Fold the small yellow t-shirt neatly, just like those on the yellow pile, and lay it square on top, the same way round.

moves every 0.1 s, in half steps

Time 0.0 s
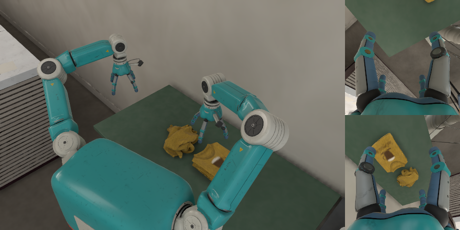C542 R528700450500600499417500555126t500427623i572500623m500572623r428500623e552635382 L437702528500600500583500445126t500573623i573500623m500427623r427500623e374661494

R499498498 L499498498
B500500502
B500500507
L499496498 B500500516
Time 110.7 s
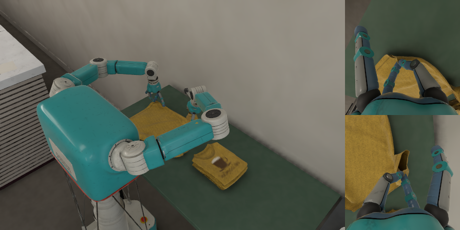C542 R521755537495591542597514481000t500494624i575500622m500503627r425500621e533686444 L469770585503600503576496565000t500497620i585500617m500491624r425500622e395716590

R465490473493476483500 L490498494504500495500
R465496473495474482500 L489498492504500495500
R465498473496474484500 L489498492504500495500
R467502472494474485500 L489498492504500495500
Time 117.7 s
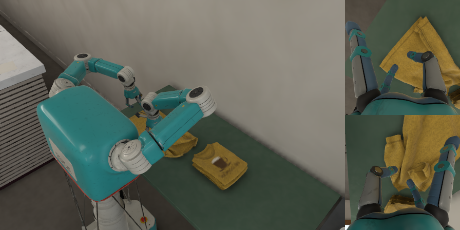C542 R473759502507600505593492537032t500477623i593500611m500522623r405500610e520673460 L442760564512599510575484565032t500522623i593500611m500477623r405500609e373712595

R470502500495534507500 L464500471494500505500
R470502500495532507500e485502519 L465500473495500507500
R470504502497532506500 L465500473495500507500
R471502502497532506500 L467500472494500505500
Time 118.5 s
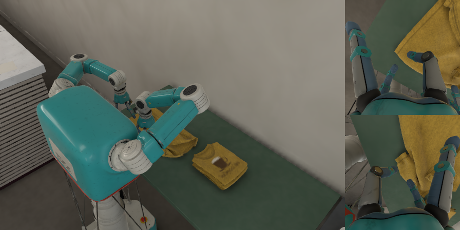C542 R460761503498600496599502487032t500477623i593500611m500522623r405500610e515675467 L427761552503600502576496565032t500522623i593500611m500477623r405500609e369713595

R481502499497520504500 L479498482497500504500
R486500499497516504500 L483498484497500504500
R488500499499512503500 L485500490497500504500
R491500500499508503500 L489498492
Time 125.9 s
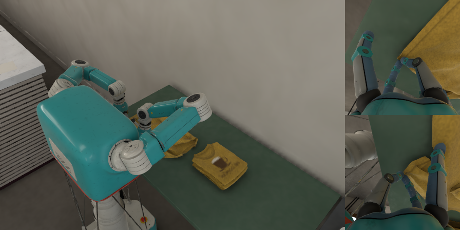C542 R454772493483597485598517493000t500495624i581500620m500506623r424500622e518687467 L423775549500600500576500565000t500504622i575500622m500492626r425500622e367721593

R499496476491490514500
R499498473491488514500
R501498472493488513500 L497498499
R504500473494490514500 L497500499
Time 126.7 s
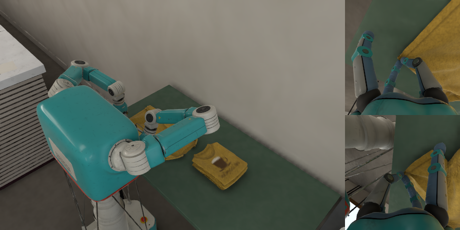C542 R455773482467590472593536506000t500495624i581500620m500506623r424500622e526694458 L423776549500600500576500565000t500504622i575500622m500492626r425500622e366721593

R505504484495494507500
R503502489498494505500
R501500493500496504500 L497498499
R500500496
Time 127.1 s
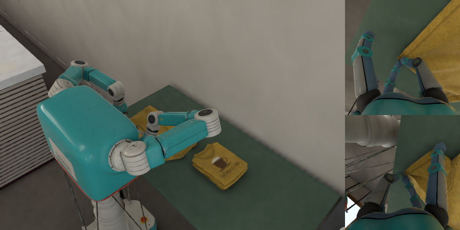C542 R456774480465588470591540509000t500495624i581500620m500506623r424500622e528697456 L422776549500600500576500565000t500504622i575500622m500492626r425500622e366721593

Re497492504
R499498498
hold
hold
hold
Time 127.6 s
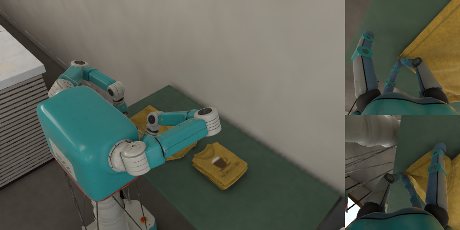C542 R456774479465588469591540509000t500495624i581500620m500506623r424500622e527696456 L422776549500600500576500565000t500504622i575500622m500492626r425500622e366721593

R499498498498500501500
R497498495
R495500491497498504500 L497498499
R494500489497496506500
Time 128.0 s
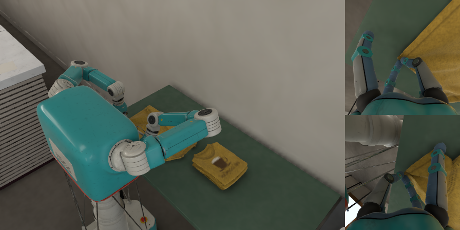C542 R455774478463587467590542509000t500495624i581500620m500506623r424500622e528696456 L422777549500600500576500565000t500504622i575500622m500492626r425500622e366721593

R494500489497498506500 L497500499
R496498488498498505500 L497500499
R496498488497498504500
R496498493499498503500 L497498499
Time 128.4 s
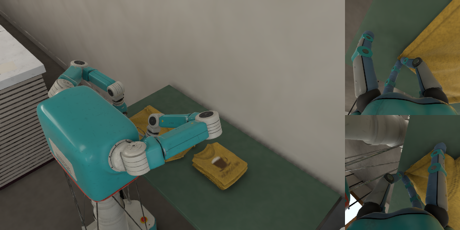C542 R455775476461585465589545510000t500495624i581500620m500506623r424500622e528698455 L422777549500600500576500565000t500504622i575500622m500492626r425500622e365721593

hold
R499498498
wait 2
R500492500500498500500 L499496498
R501486502 L500494500
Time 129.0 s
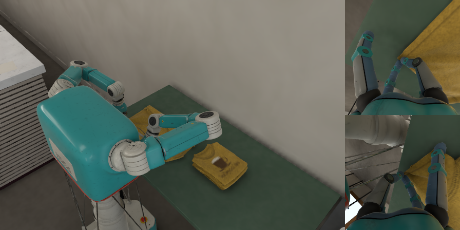C542 R455774476460585465588546511000t500495624i581500620m500506623r424500622e529698455 L422777549500600500576500565000t500504622i575500622m500492626r425500622e365721593

R505482504502496499500 L501492502498500501500
R507478505504494500500 L501492502
R508474507504494500500 L503492501
R511470508504492498500 L503492501501500502500
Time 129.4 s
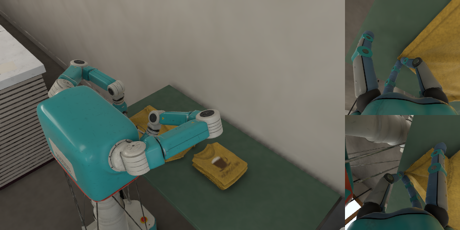C542 R456770477462586466588545515000t500495624i581500620m500506623r424500622e529696454 L422776549500600499576501565000t500504622i575500622m500492626r425500622e365721593

R512468510504492498500 L504490503499500503500
R513468511504490500500 L505490504
R515468512504490500500 L505490504498500501500
R518468513506488499500 L505490504
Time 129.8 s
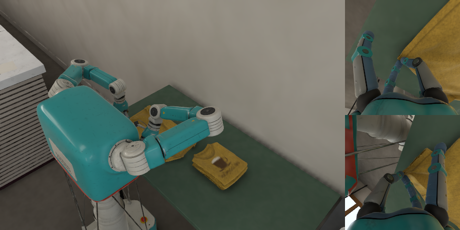C542 R460763480465587466587544523000t500495624i581500620m500506623r424500622e529691453 L423774550498600498576503565000t500504622i575500622m500492626r425500622e366720594

R520470517506486499500 L505490506499500503500
R524472519506486499500 L505490506497500504500
R527474522508484498500 L508490507497500504500
R528474524508482498500 L511488508497500504500
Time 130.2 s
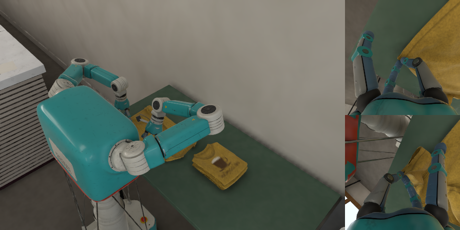C542 R464758484469589467585542533000t500495624i582500620m500506623r424500622e529688452 L425773551496600497575505565000t500504622i575500622m500492626r425500622e368718594

R531474524508482498500 L511488508497500504500
R535476527509482500500 L512490510497500504500
R536482529509480500500 L512492510497500504500
R536488529508480498500e496490505 L512494510496500505500
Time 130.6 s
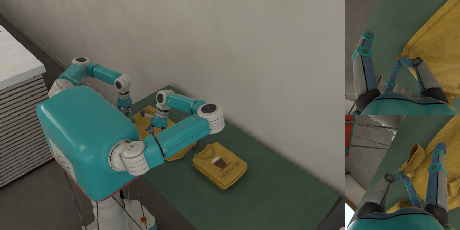C542 R473753491474592469578539549000t500495624i582500620m500506623r424500622e529686451 L428771554493600494575509565000t500504622i575500622m500492626r425500622e370717594

R533494528508480498500 L511496512496500505500
R533498528508478498500 L511498512496500505500t500477482
R534502525508478498500 L512498510496500505500
R532502526506478499500 L513498511496500505500
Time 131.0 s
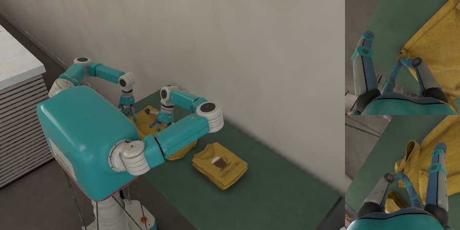C542 R481753497480594471569534563000t500495624i582500620m500506623r424500622e529686453 L430771556489599491575515565000t500504622i575500622m500492626r425500622e372717594

R532504526506478499500 L513498511496500505500
R532504526506480499500 L511500512496500505500
R532506526506480499500 L510500511496500505500
R530508527506480499500 L511502508496500505500
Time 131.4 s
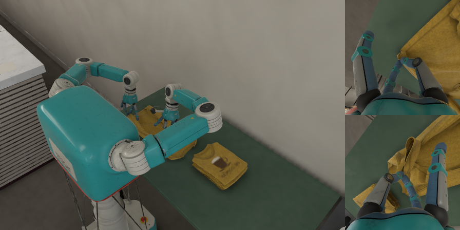C542 R488755503485595472558531575000t500495624i582500620m500505622r424500622e528688455 L433771559485598487574520564000t500504622i575500622m500492626r425500622e374718594

R528514524504480500500 L511504508496500505500
R530518523504480498500 L510504511497500506500
R527520522504480498500 L509504509497500506500
R525520521504482500500 L510506506497500504500
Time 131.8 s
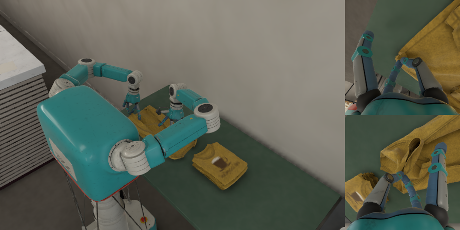C542 R494758508489596473548529583000t500495624i582500619m500505623r424500622e526691457 L435772561481597484573524564000t500504622i575500622m500492626r425500622e377719593

R524520519503484501500 L508506507497500504500
R523520517502486499500 L508506507496500505500
R520522517504486498500 L508506507496500505500
R517522516504488500500 L505506506497500504500
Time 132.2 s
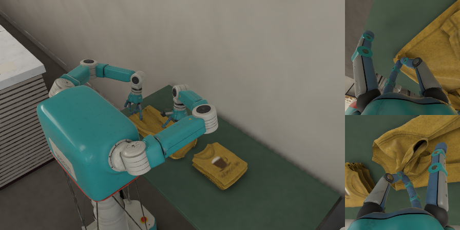C542 R500764513492596474536527589000t500495624i582500619m500505623r424500622e525695460 L438774563478596481572530563000t500503622i575500622m500492626r425500622e380720593

R515520512503490501500 L505504504497500504500
R513518511502492499500 L505504504497500504500
R512516510502494499500 L505504504497500504500
R508516507503494501500 L504504503
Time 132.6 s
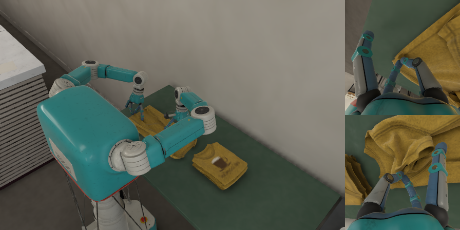C542 R503769516493597475530526592000t500495624i582500619m500505623r424500622e524698461 L439776564475595479571533562000t500503622i575500622m500492626r425500622e382721592

R507512505503494501500 L503502501498500501500
R505508504502496499500 L500502500498500501500
L500500500
hold
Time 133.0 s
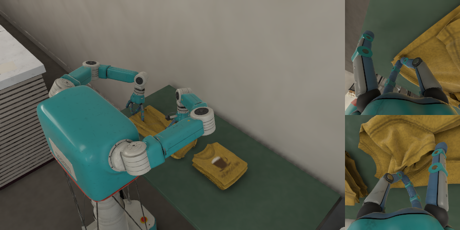C542 R504772517494597476527525593000t500495624i582500619m500505623r424500622e524700462 L439777564474594478571534562000t500503622i575500622m500492626r425500622e383721592

hold
hold
R500498500
hold
hold
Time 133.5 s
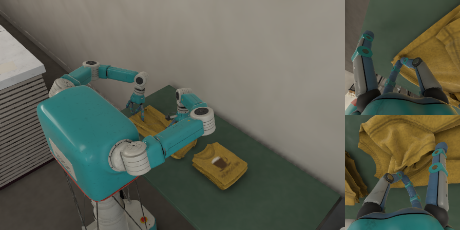C542 R505772517494597476527525593000t500495624i583500619m500505623r424500622e524700462 L439777564474594478571534562000t500503622i575500622m500492626r425500622e383721592

hold
hold
hold
hold
R499496498
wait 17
L500496500
L501496502
R500498500 L505498504
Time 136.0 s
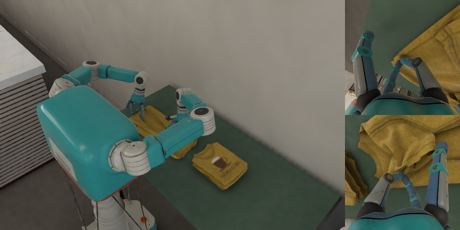C542 R505772517494597476527525593000t500495624i583500619m500505623r424500622e524700462 L440777565474594478571534562000t500503622i575500622m500492626r425500622e383721592

R502498499 L508498507
R502498499 L511498508
R503498501 L511496508
R503498501 L510498511
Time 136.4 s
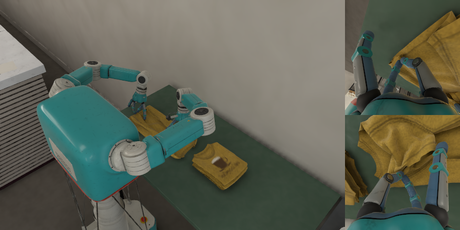C542 R505772518494597476527525593000t500495624i583500619m500505623r424500622e524700462 L442777567474594478571534562000t500503622i575500622m500492626r425500622e385721591

R502498499 L510498511
R502498499 L511496508
R502498499 L510496506
R502498499 L505498506
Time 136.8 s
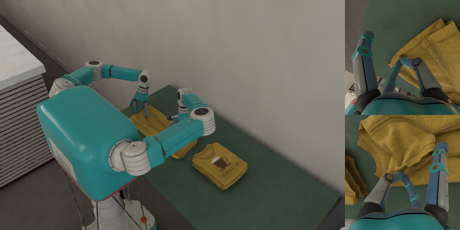C542 R506772518494597476527525593000t500495624i583500619m500505623r424500622e524700462 L445777569474594478571534562000t500503622i575500622m500492626r425500622e387721591

L502498504
hold
hold
hold
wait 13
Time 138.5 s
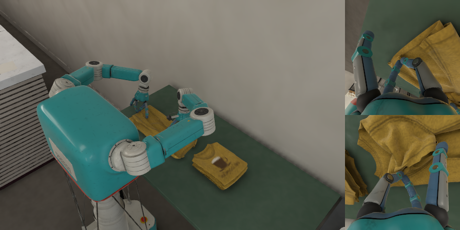C542 R506772518494597476527525593000t500495624i583500619m500505623r424500622e524700462 L445777569474594478571534562000t500503622i575500622m500492626r425500622e387721591

hold
hold
hold
hold
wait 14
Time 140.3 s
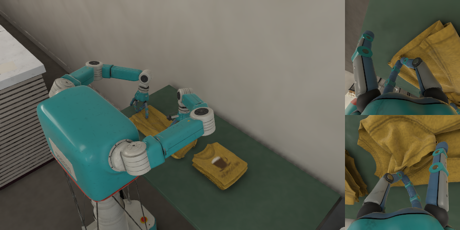C542 R506772518494597476527525593000t500495624i583500619m500505623r424500622e524700462 L445777569474594478571534562000t500503622i575500622m500492626r425500622e387721591

hold
hold
hold
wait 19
R500498500t500527479m500467471 L500498500m500538465
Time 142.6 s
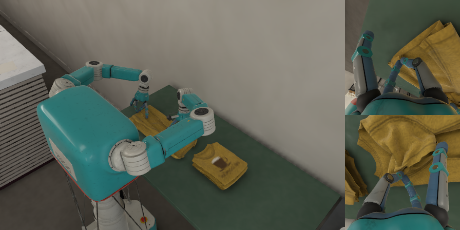C542 R506772518494597476527525593000t500495624i583500619m500505623r424500622e524700462 L445777569474594478571534562000t500503622i575500622m500492626r425500622e387721591

R500500500t500518486i504500497m500476481r495500498 Lt500486489i506500498m500529476r494500497
R500502500t500499496i507500495m500497495r488500494 L500496500t500503498i514500493m500507491r486500492
R501502502t500486499i512500491m500513500r484500491 L500496500t500516501i516500491m500490497r485500491
R503500501t500484500m500516501 L501498502t500519502i512500492m500487498r489500493
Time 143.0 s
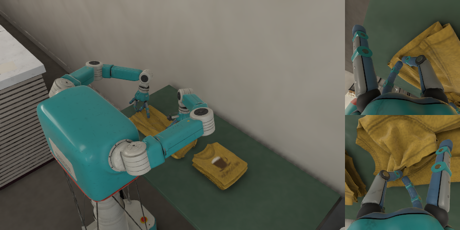C542 R507773518494597476527525593009t500488622i590500614m500510621r412500615e523701462 L445777569474594478571534562009t500512622i589500615m500490622r412500615e387721591

R503500501t500485501i507500494m500517502r492500493 L503498501t500516503m500485501r490500492
R501502502t500494500i503500497m500508501r494500495 Lt500506501i504500497m500492501
R501502502t500499500i503500497r495500496 L500498500i504500497
R500500500 L500498500t500499500
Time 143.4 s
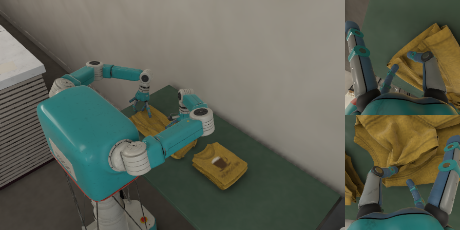C542 R507774519494597476527525593030t500478623i594500610m500521623r405500609e523701463 L446777570474594478571534562030t500522623i594500611m500479623r405500609e388721591

R500500500m500499500 L500498500
R500500500 Lt500499500
R501498502 L500496500i501500499
R502488504502502499500 L500488500502498499500
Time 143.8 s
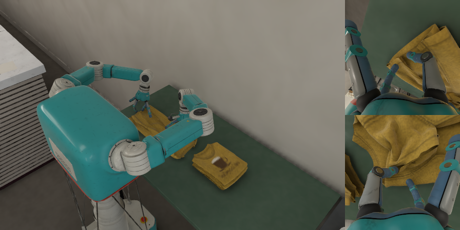C542 R508774519494597476527525593028t500479623i596500608m500521623r404500608e523702463 L446777570474594478571534562029t500521623i596500609m500479623r404500608e388721591

R500474504504506498500 L500478500505496497500
R499462507505508497500 L498470501506494495500
R498454510507510496500 L497464499508492494500
R498450510507512496500e503466496 L497460499510492493500
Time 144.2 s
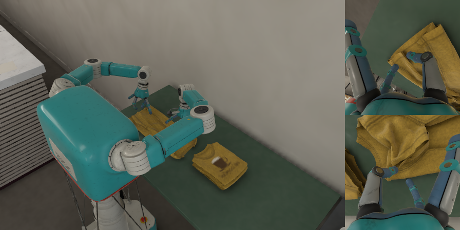C542 R508767521494598480533521592028t500479623i596500608m500520623r404500608e523698462 L446772570478596481569529566028t500521623i596500609m500479623r404500608e386718592

R500446509507514496500 L498458501510490493500
R498448510506512495500 L498458501508490494500
R498452510506510495500 L499460498508492494500
R500460509507510496500 L499468498506494495500
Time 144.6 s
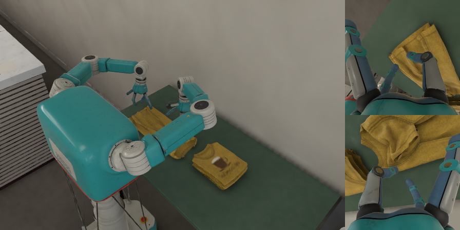C542 R508756524497599486543514589028t500479623i596500608m500520623r404500608e524690461 L446762571485598487566520573028t500521623i596500609m500479623r404500608e384714593

R499468507505508497500 L500476500504496495500
R497482504 L498486501504498498500
L497494499
R499498498
hold
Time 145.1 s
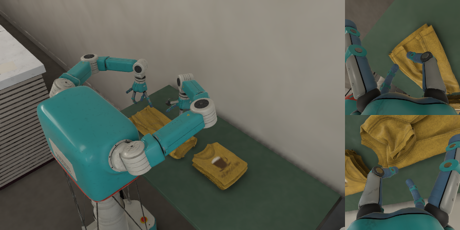C542 R508753525497599488545512588028t500479623i596500608m500520623r404500608e523688461 L446760571487598489565517574028t500521623i596500609m500479623r404500608e383712594

Rt500490500i495500504m500509500
Ri487500510r509500507
Ri487500510m500509500r511500509
Ri486500509m500506500r513500510
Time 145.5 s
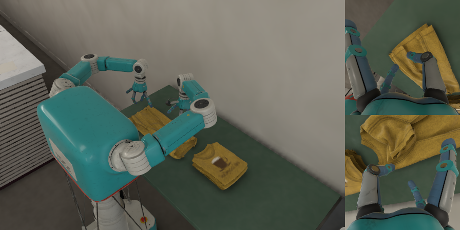C542 R508753525497599488545512588045t500470623i587500616m500528623r410500614e524688461 L446760571486598489565517574028t500521623i596500609m500479623r404500608e383712594

Ri486500508r514500509
Ri485500507r514500508
Ri485500506r515500507
Ri485500505r515500506
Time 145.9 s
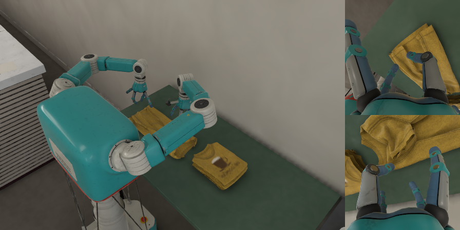C542 R508753525497599488545512588049t500469623i570500624m500532623r426500623e524688461 L446760571486598489565518574028t500521623i596500609m500479623r404500608e383712594

Ri484500504r515500505
Ri485500503r513500504
Ri488500502r510500502
Ri490500501r507500501
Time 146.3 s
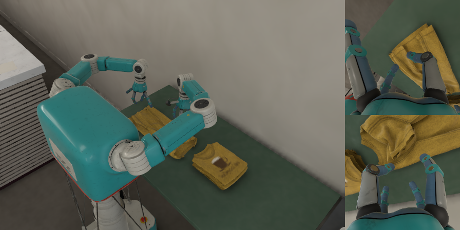C542 R508753525497599488545512588049t500469623i553500629m500532623r441500629e524688461 L446760571486598489565518574028t500521623i596500609m500479623r404500608e383712594

Ri493500500r505500500
Ri495500499r505500500 L499496498500498500500e498492501
R496496497500504500500i495500499r505500500 L496496497500492500500
R496498497502506499500i495500499r506500500 L496498497502488499500
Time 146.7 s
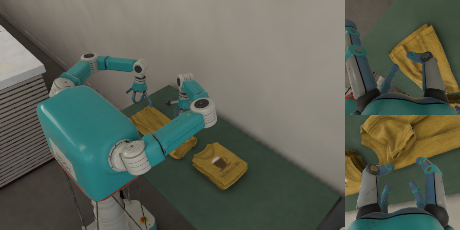C542 R508753525497599488545512588049t500469623i546500628m500532623r448500629e524688461 L446760571487598488564518575028t500521623i596500609m500479623r404500608e383711594

R495498496502508499500i495500499r506500500 L494500497502484499500
R495498496502508499500i495500499r505500499 L494498497503482501500
R495498496502510499500i495500498r505500499 L493496495503480501500
R493498495502514499500i495500498r504500499 L493498495502478499500
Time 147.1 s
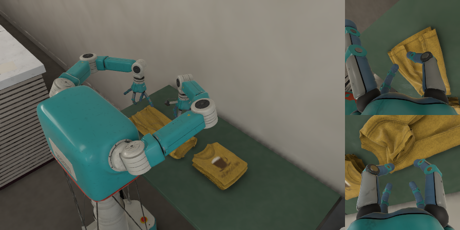C542 R507753524497599489552511585049t500469623i539500627m500532623r455500628e524688460 L445760570488599488552516584028t500521623i596500609m500479623r404500608e381711594

R492498493502516499500i496500498r505500499 L493498495502476499500
R489498492501516497500i495500498r505500499 L493498495503476501500
R489500492501518497500i495500498r505500499 L492498493503474501500
R489502492504520498500r504500498 L490498494503474501500
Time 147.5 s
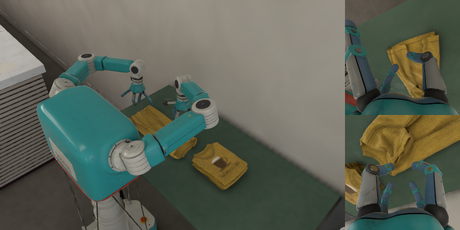C542 R505754523497599490562509578049t500469623i533500624m500532623r461500627e525687459 L444761569490599488535514592028t500521623i596500609m500479623r404500608e379712594

R489502492504522498500i498500499r504500498 L490498494504472500500
R488502490503522496500r504500498 L490500494504470500500
R486504491503522496500r504500498 L490500494502470499500
R485506492504524498500r504500498 L489498492502468499500
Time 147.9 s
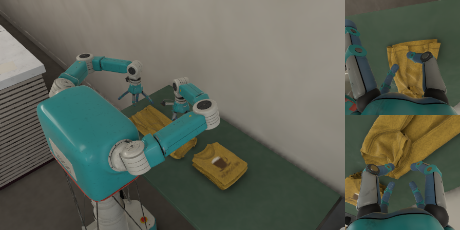C542 R503755521498600493575506566049t500469623i531500623m500532623r466500625e526687457 L442761568493599489514512598028t500521623i596500609m500479623r404500608e376712595

R485506490502524499500 L489498492503468501500
R485508488502524499500 L490498494503468501500
R485508490503524496500 L490498494504468500500
R485510490503526496500 L489500492504466500500
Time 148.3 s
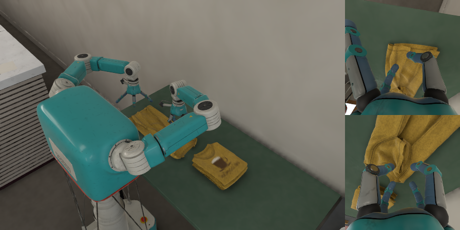C542 R500757519498600495585505553049t500469623i531500623m500532623r468500623e527687456 L440761567495599490492510599028t500521623i596500609m500479623r404500608e374712595

R484510491504526498500 L489500492503466501500
R483512489504524498500 L489498492503466501500
R484512491503522496500e498494501 L489498492504468500500
R485514490504522498500 L489498492504468500500
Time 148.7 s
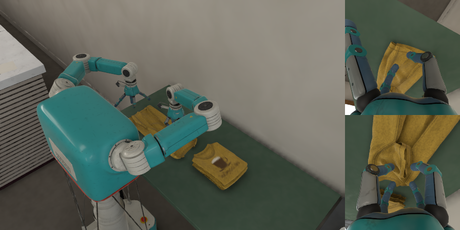C542 R497760517500600497594501534049t500469623i531500623m500532623r468500623e527686456 L438762565497600492464506593028t500521623i596500609m500479623r404500608e372712595

R484518491504522498500 L489498492503468501500
R485526490504520498500 L490500494503468501500
R489530492503514501500 L490500494503470501500
R495532496503508501500 L490498494504470500500
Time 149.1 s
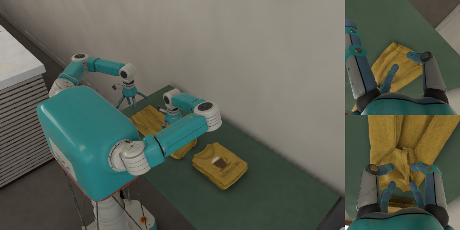C542 R494765515501600499598500521049t500469623i531500623m500532623r468500623e527688456 L436762564498600494445504583028t500521623i596500609m500479623r404500608e370712595

R499532498 L492498493504470500500
R499532498 L492498493502472499500
R497530499 L490498494502474499500
R498528501 L490498494503476501500
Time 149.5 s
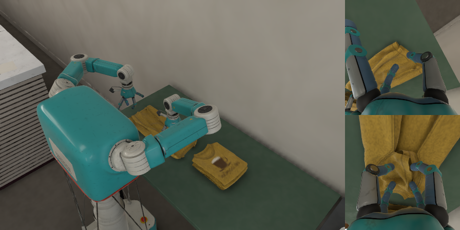C542 R494774515500600500598500519049t500469623i531500623m500532623r468500623e527693457 L434762563500600497426502568028t500521623i596500609m500479623r404500608e369713595

R499524498 L493500495503478501500
R501516497 L495500494503478501500
R499506498 L493498495503480501500
L493498495502482499500e500492500
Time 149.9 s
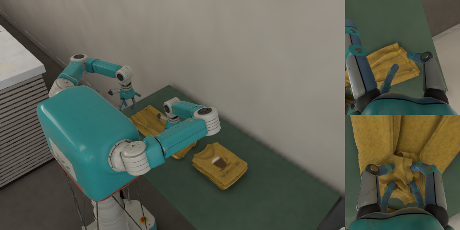C542 R494778515500600500598500519049t500469623i531500623m500532623r468500623e527696457 L433763562500600499417500556028t500521623i596500609m500479623r404500608e369713595

L494498497502482499500e498492501
L495498496500486500500
R500490500 L496498497500492500500
R500480500
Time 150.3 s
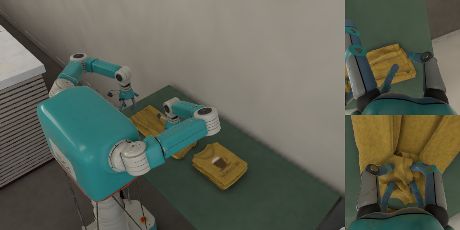C542 R494777515500600500598500519050t500469623i531500623m500532623r468500623e527695457 L432763561500600500411500546028t500521623i596500609m500479623r404500608e368712595

R499470498 L499496498
R499464498
R498462501500502500500
R498460501500504500500
